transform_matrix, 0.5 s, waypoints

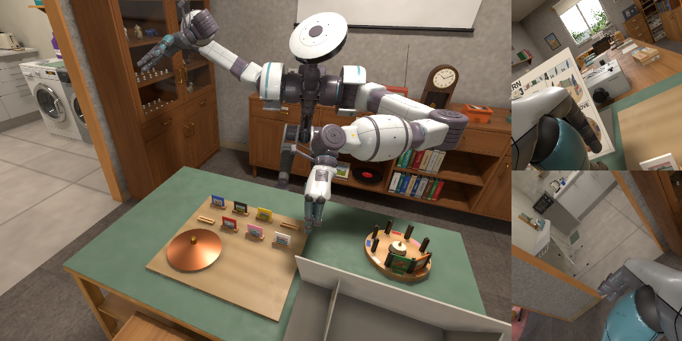R 490 -608 462, 86 -35 -37, -49 -78 -40, 119, tips 21 -14 152, 30 130 154, 6 130 155. L 890 30 116, 27 -5 -96, -96 0 -27, 5, tips 21 -40 153, 24 -76 155, 8 -54 93. Base. Camera 1464 -16 648, -83 -16 -53, -19 98 0
right matrix: 0.144 -0.489 0.861 0.490 -0.522 -0.776 -0.353 -0.608 0.841 -0.398 -0.367 0.462; gripper: 0.119; thumb: 0.021 -0.014 0.152; index: 0.030 0.130 0.154; middle: 0.006 0.130 0.155
left matrix: -0.012 -0.964 0.267 0.890 -0.999 0.000 -0.047 0.030 0.045 -0.267 -0.962 0.116; gripper: 0.005; thumb: 0.021 -0.040 0.153; index: 0.024 -0.076 0.155; middle: 0.008 -0.054 0.093
base: 0.000 0.000 0.000

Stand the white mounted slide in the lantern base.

right matrix: 0.144 -0.486 0.862 0.490 -0.523 -0.777 -0.351 -0.608 0.840 -0.400 -0.366 0.462
left matrix: -0.015 -0.996 0.084 0.883 -1.000 0.014 -0.010 -0.040 0.009 -0.084 -0.996 0.097; gripper: 0.004; thumb: 0.021 -0.039 0.153; index: 0.023 -0.076 0.155
